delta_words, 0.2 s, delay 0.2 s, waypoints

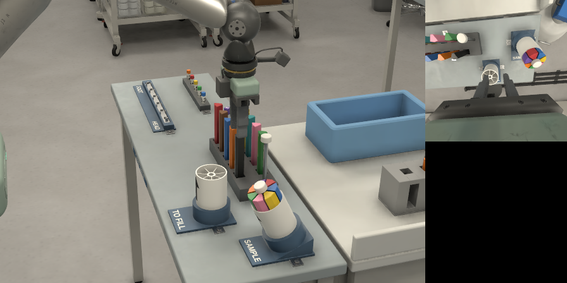R 51 628 1232, 0 100 0, 27 0 -96, 32. Base. Camera 859, 0 47 88, 100 0 0

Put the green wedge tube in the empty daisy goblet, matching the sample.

R right 20 down 12 away 50 ccw 23 B500500500
